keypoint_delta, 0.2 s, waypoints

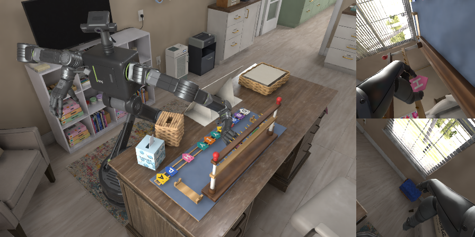R -512 689 954, 0 100 1, -43 0 -90, 96, tips 15 -12 123, 21 106 124, 4 106 125, -13 107 122, -28 104 102. L 293 921 946, 66 40 -64, 69 0 72, 26, tips 15 -19 124, 15 -75 125, 6 -44 63, -10 -42 56, -22 -42 51. Base. Camera 1838, -1 62 78, 100 1 0

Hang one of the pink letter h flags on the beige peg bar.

R500500500 L501500499490501489511501511t501488498i501511498m500500500r500500501l500500500 B500500500
